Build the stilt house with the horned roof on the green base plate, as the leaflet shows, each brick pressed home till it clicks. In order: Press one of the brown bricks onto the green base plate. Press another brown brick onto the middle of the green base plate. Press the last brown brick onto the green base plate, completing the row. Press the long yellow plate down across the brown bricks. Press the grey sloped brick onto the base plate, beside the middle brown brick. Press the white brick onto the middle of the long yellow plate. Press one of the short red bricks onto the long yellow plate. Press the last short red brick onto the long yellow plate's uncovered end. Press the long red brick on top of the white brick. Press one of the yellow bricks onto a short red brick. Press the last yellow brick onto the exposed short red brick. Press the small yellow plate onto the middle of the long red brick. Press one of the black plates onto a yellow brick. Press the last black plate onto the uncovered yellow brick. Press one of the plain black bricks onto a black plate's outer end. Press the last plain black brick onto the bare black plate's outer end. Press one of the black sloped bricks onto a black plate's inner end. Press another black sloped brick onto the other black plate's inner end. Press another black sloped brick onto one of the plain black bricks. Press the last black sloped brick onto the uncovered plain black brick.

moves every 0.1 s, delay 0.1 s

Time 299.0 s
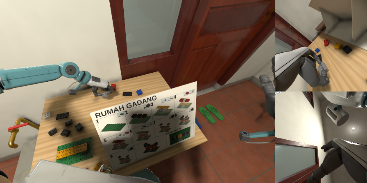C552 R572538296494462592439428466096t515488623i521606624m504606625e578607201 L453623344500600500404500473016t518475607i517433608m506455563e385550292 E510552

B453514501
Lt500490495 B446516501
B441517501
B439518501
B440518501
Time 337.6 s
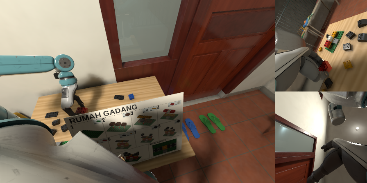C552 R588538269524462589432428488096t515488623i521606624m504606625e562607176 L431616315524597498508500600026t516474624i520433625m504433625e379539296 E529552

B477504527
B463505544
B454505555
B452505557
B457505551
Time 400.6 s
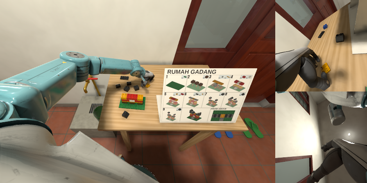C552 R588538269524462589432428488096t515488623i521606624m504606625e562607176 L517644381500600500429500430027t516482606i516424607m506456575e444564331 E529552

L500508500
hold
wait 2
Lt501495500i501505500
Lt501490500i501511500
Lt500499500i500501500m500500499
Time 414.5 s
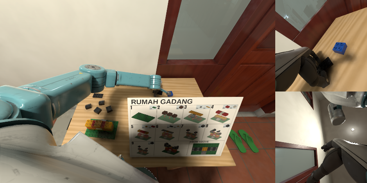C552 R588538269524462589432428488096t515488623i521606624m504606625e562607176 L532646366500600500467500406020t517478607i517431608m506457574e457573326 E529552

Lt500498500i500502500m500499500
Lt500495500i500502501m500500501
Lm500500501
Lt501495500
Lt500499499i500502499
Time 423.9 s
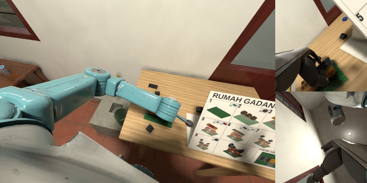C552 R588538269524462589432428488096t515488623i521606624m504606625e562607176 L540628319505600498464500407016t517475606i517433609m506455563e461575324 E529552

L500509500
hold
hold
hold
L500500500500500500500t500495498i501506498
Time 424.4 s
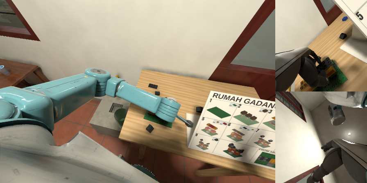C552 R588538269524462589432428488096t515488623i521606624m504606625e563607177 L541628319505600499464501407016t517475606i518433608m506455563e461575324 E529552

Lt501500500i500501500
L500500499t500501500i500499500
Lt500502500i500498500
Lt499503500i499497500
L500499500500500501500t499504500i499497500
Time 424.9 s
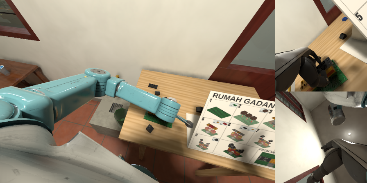C552 R588538269524462589432428488096t515488623i521606624m504606625e562607176 L540628318505600499464501407019t517477606i517431608m506455563e461575324 E529552

L501493500501500503500t499505500i499493500m500501504
L501488500501500505500t501497500i501504499m500501512
L499491500501500504500t502489500i501508499
L497496501i501512500
Lt501491500i501505500
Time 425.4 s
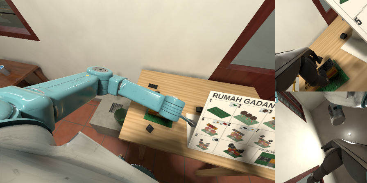C552 R588538269524462589432428488096t515488623i521606624m504606625e562607176 L540625318500600500464500407013t517473607i517434608m506457574e463574324 E529552

Lt500498500i500500499
L500500500t499502499i500503498m500500499
Lt499505499i500502500m499500500
Lt500499500m499500500
Li500501501m500500501
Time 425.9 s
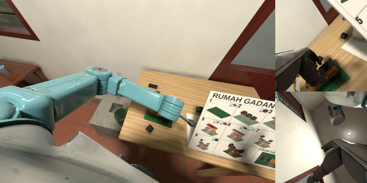C552 R588538269524462589432428488096t515488623i521606624m504606625e562607176 L539625318500600500464500407009t517471606i518439607m506457574e463574324 E529552

Lt501496500
L500501500t500498499i500504499m500500499
L500503500t500499500i500501500m500499500
L500506500t500498499i500503499m500500499
L500507500t500500501i500499500m500500501
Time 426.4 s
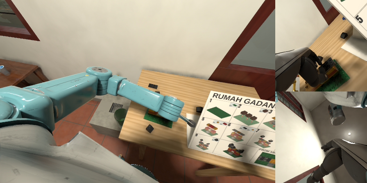C552 R588538269524462589432428488096t515488623i521606624m504606625e562607176 L539626319500600500464500407003t518467606i518441607m506456574e463574324 E529552

L500507500
L500507500
L500510500i499498501
L499511500
L499512500i499498503
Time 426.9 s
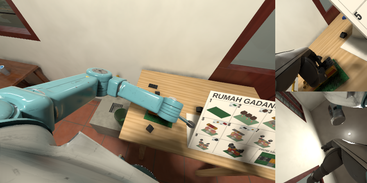C552 R588538269524462589432428488096t515488623i521606624m504606625e563607177 L540627319501600501464501407003t517466605i518441606m506457574e463575324 E529552

L499513500i499498503
Lt501501503i499497504
Lt501502503
hold
Lt502502504i499496505
hold
L501501501500500500500t502506504i498492505
L500500501499500501500t502508505i498490505
L499501501499500502500t502508503i498490503
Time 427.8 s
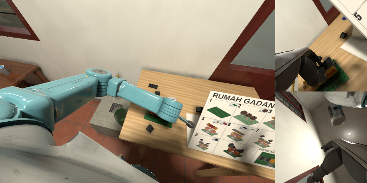C552 R588538269524462589432428488096t515488623i521606624m504606625e563607177 L540626319502600501464501407004t518467606i518440608m506457574e462575324 E529552

L498499499t501506502i500496500
L498495499t500506502i501502498
L499484503t499500499i501504497
L499476509t498500498i500500498
L496478525t498505498i499493499
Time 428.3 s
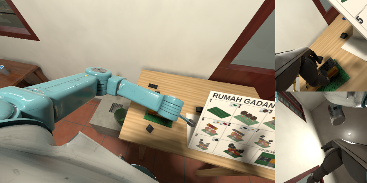C552 R588538269524462589432428488096t515488623i521606624m504606625e562607176 L539623319500600500464500407015t519475609i517433609m506457574e462574324 E529552

L492485541t498508499i499491499e483483512
L490493550500499500500e480484511
L490500551e481488508
L491504551500499500500e484492505
L491506552e487494504
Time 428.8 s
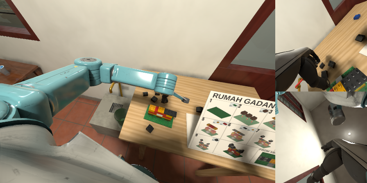C552 R588538269524462589432428488096t515488623i521606624m504606625e562607176 L535617342500600500465500406026t516482607i516425607m506457575e453565330 E529552

L490509551e490496502
L490512550e494497501
L491515548501499499500e499499500
L492517546
L493520538500499500500
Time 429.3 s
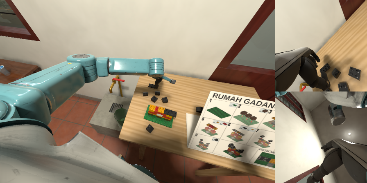C552 R588538269524462589432428488096t515488623i521606624m504606625e562607176 L531622366500600500466500406026t516482607i516425607m506457575e450564331 E529552

L495519529
L497512515
L499504505
L500501500
hold
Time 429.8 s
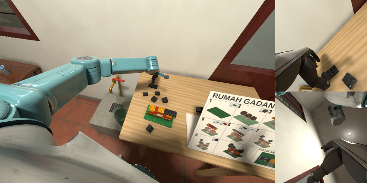C552 R588538269524462589432428488096t515488623i521606624m504606625e562607176 L528629379500600500466500406026t516482607i516425607m506457575e453566330 E529552

hold
hold
L500513500
L501527500500499500500
L501533500
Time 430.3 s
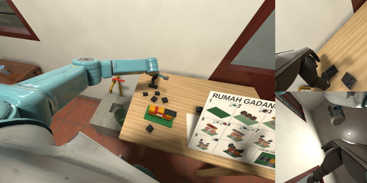C552 R588538269524462589432428488096t515488623i521606624m504606625e562607176 L528633379500600500467500406026t516482607i516425607m506457575e453567329 E529552

L501531500
L499525500
L500517500
L500508500
hold
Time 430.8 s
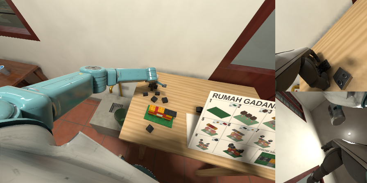C552 R588538269524462589432428488096t515488623i521606624m504606625e562607176 L528646379500600500467500406026t516482607i516425607m506457575e458573326 E529552

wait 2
Lt501494499i501505500
Lt501489500i501511501
Lt500498499i500501500m500500499
Lt500498499i500501499m500500497
Lt499506500i500504500m500499500
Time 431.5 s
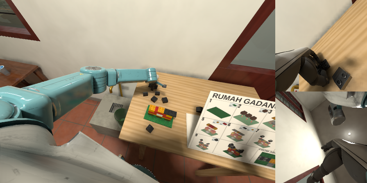C552 R588538269524462589432428488096t515488623i521606624m504606625e562607176 L528646379500600500467500406018t517476606i517430608m506457574e458574325 E529552

L500501500t499503500i500504500m500500501
Lt500499500i500501500
Lt501496500i500502500
Lt501496500
Lt501495500
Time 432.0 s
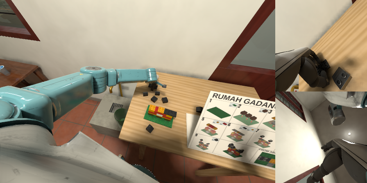C552 R588538269524462589432428488096t515488623i521606624m504606625e562607176 L528646379500600500467500406017t516476606i517433607m506457574e458574325 E529552

Lt500499499
Lt501497498i501504498m500500498
Lt500495498i501505497m500500497
L500502500i501505498m500500497
Lm500500497
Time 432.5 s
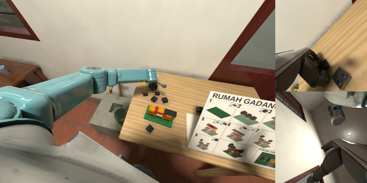C552 R589538269524462589432428488096t515488623i521606624m504606625e562607176 L528646379500600500467500406016t517475606i517433608m506457572e458574325 E529552

Lm500500497
Lm500500497
hold
Lm500500497
hold
Lm500500497
hold
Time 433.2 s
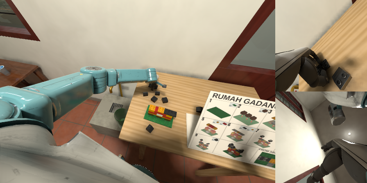C552 R589538269524462589432428488096t515488623i521606624m504606625e562607176 L529646379500600500467500406016t517475607i517433608m506456566e458574325 E529552

Lm500499498
L500493500t500494498i501508497
L499480499t500492497i501510496m500499499
L499467493t501490497i502511496m500499499
L497460483
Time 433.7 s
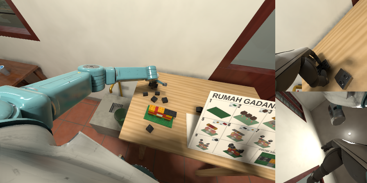C552 R588538269524462589432428488096t515488623i521606624m504606625e562607176 L528641379500600500467500405016t517475607i517433608m506455564e456572326 E529552

L496461472500501500500t500490496
L494466463e477489506
L493474456e481492504
L493481451e485497501
L493486449e489501499
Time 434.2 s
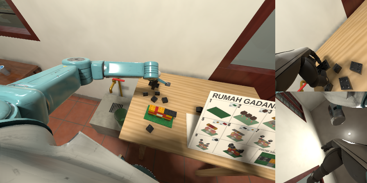C552 R588538269524462589432428488096t515488623i521606624m504606625e562607176 L526623361501600501467501406016t517475607i518433608m506455563e445567330 E529552

L492491448499501501500e492504498
L492496447e496507497
L492499448e500510495
L494505454e502512494
L495512465e503512494
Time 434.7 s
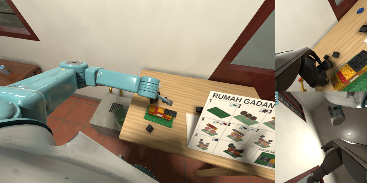C552 R589538269524462589432428488096t515488623i521606624m504606625e562607176 L521620334500600500466500406016t517475607i518433608m506455563e441570328 E529552

L497514478
L499508491500501500500
hold
hold
hold
L500500501498499497500
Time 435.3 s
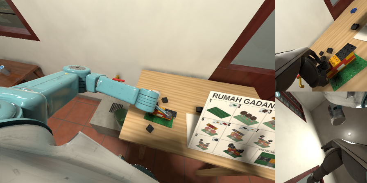C552 R589538269524462589432428488096t515488623i521606624m504606625e562607176 L520624326500600500465500406016t517475607i518433608m506455563e442574326 E529552

L500502501498499495500
L500505500498500496500
L501508500
L501507500
L501504499
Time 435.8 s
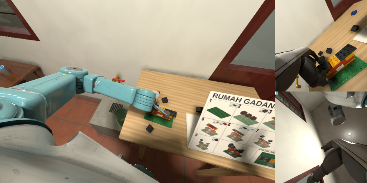C552 R589538269524462589432428488096t515488623i521606624m504606625e562607176 L521626326505600498465499406016t517475607i518433608m506455563e439575325 E529552

L501502500
hold
hold
hold
L499500500501499500500
hold
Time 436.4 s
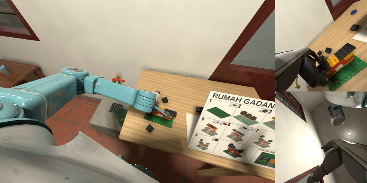C552 R589538269524462589432428488096t515488623i521606624m504606625e562607176 L521627326505600498465499406016t517475607i518433608m506455563e439575325 E529552

hold
hold
L501501500
hold
hold
hold
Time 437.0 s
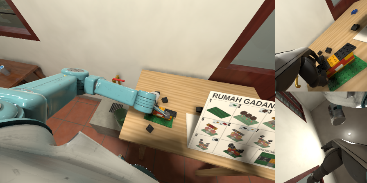C552 R589538269524462589432428488096t515488623i521606624m504606625e562607176 L521627326505600498466500406016t517475607i518433608m506455563e440576325 E529552

L500502499
L500504499
L500506500
L500508500
L500509500
L500509500
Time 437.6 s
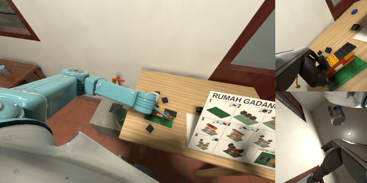C552 R589538269524462589432428488096t515488623i521606624m504606625e562607177 L521628326506600499466501406016t517475607i518433608m506455563e440576325 E529552

L500509500
L500509500
hold
hold
L499506500
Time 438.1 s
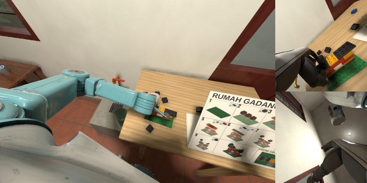C552 R589538269524462589432428488096t515488623i521606624m504606625e562607177 L521629326506600499466501406016t517475606i518433608m506455563e440577324 E529552

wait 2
L500500500t501495499i501506498
L499499500t499500500i500501500
Lt500501500i500499500
Lt500502500i500498500
Lt500503500i500497500
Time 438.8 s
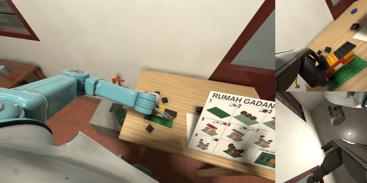C552 R589538269524462589432428488096t515488623i521606624m504606625e562607176 L521629326505600498466500406017t517475607i518432608m506455563e440577324 E529552

L500499500t499503500i499497500
L500492499501500503500t499505500i499493500m500501504
L501486499502500505500t501497500i500504500m500502511
L502489499501500504500t502490500i501509500
Lt502488500i501512500
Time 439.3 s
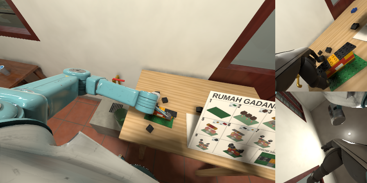C552 R588538269524462589432428488096t515488623i521606624m504606625e562607176 L521626326501600500466500406023t516480607i517427608m506456568e442576325 E529552

Lt500491500i500506500
L500500500t499500500i500502499
Lt500500498i501506497m500500499
Lt500503500i500502500m500500501
Lt501498500
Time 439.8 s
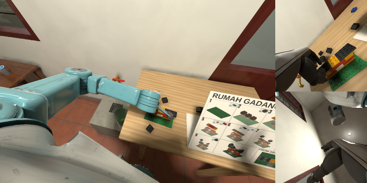C552 R589538269524462589432428488096t515488623i521606624m504606625e562607176 L521625326500600500466500406006t517469606i518441607m506457573e443575325 E529552

Lt500496499i500503499m500499500
L500501500t500498500i500499500m500499500
L500503500t500499500
L500506500m500500501
L500507500
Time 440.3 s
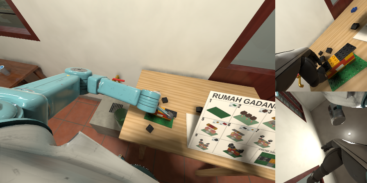C552 R589538269524462589432428488096t515488623i521606624m504606625e562607176 L521625326500600500466500406004t518467606i518440608m506456574e443575325 E529552

L500507500
L500508500
L500510499
L500511500
L499512500t500501502i499499502
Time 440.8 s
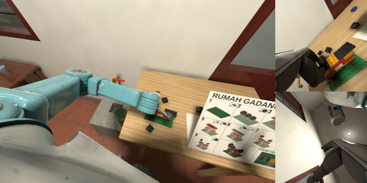C552 R589538269524462589432428488096t515488623i521606624m504606625e562607177 L522627326501600501466501406003t517466605i518440606m506456574e443577325 E529552

L499513499
Li499498503
Lt501502504i499498504
hold
Li499497504
Lt501503504i499497504
L500501501500500500500t501506504i498493504
L500500500499500501500t502508505i498491505
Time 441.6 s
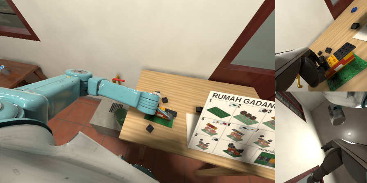C552 R589539269524462589432428488096t515488623i521606624m504606625e562607177 L522627326501600501466501406002t517466605i518441607m506456574e443577325 E529552

L499501499t501508504i498491504
L498499498i500498499
L498496499500500501500t501506502i501503497
L500488500t500502500
L501481500t499498497
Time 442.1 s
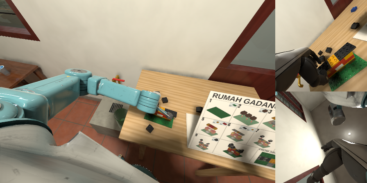C552 R589538269524462589432428488096t515488623i521606624m504606625e562607176 L521625326500600500466500406014t518474610i517434609m506456574e443576325 E529552

L500475500t499496497
L499473500
L500481500
hold
hold
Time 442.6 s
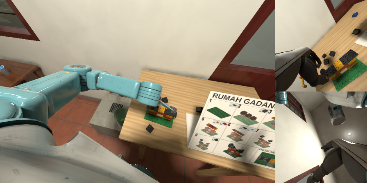C552 R588538269524462589432428488096t515488623i521606624m504606625e562607176 L521614325500600500466500406010t518471607i518435608m506456574e444573327 E529552

hold
Lt500500501i500499502
Lt501506509i499491511m499499511
Lt500521517i497476517m498491532
Lt501533516i501467513m498462547
Lt499530508i504471504m498441537
Lt497521499i506485498m500448517
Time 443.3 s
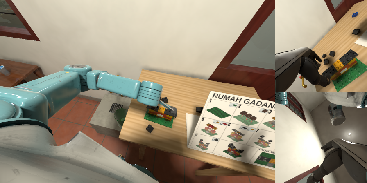C552 R589538269524462589432428488096t515488623i521606624m504606625e562607176 L521614325500600500466500406047t518490624i515410626m504446608e444573327 E529552

Lt497511498i504494499m501473503
Lm500490499
hold
hold
Lm500499500
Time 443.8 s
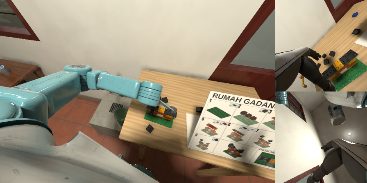C552 R589538269524462589432428488096t515488623i521606624m504606625e562607176 L521614325500600500466500406096t515513623i522394624m504394625e444573327 E529552

Le500496502
Le501489506
Le503479510
Le505472512
Le506469512
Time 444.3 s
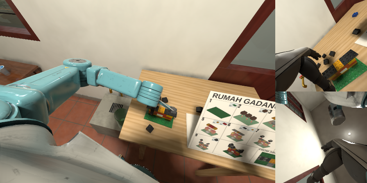C552 R589538269524462589432428488096t515488623i521606624m504606625e562607176 L521614325500600500466500406096t515513623i522394624m504393625e445568329 E529552

Le507469511
Le509468509
Le510467507
Le510470505
hold
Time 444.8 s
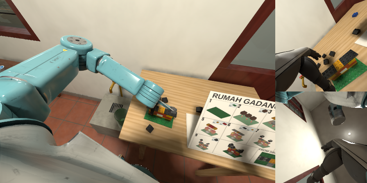C552 R589539269524462589432428488096t515488623i521606624m504606625e562607176 L521615326500600500466500406096t515513623i522394624m504393625e450548335 E529552

hold
hold
hold
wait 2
L486498503500495500500e491496501
L472496507500489500500t500492501i500507501m500503500e481495501
